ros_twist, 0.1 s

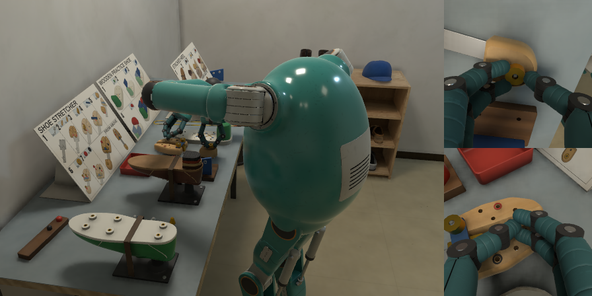R 573 59 52, -2 80 -60, 100 3 0, 0, tips 0 -5 144, 12 3 146, -12 3 145. L 383 -3 59, 2 3 -100, -79 -61 -3, 13, tips 0 15 145, 12 -17 147, -12 -14 147. Base. Camera -641 1038 834, 60 -64 -48, -73 -68 0

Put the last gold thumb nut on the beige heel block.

right_twist: {linear: {x: 0.000, y: 0.000, z: 0.000}, angular: {x: 0.00, y: 0.00, z: 0.00}}
right_gripper: {position: 0.000}
right_thumb: {thumb_x: 0.000, thumb_y: 0.000, thumb_z: 0.000}
right_index: {index_x: 0.000, index_y: 0.000, index_z: 0.000}
right_middle: {middle_x: 0.000, middle_y: 0.000, middle_z: 0.000}
left_twist: {linear: {x: -0.004, y: 0.006, z: -0.007}, angular: {x: -0.03, y: 0.06, z: -2.06}}
left_gripper: {position: 0.000}
left_thumb: {thumb_x: 0.000, thumb_y: 0.000, thumb_z: 0.000}
left_index: {index_x: 0.000, index_y: 0.000, index_z: 0.000}
left_middle: {middle_x: 0.000, middle_y: 0.000, middle_z: 0.000}
cmd_vel: {linear: {x: 0.000, y: 0.000}, angular: {z: 0.00}}
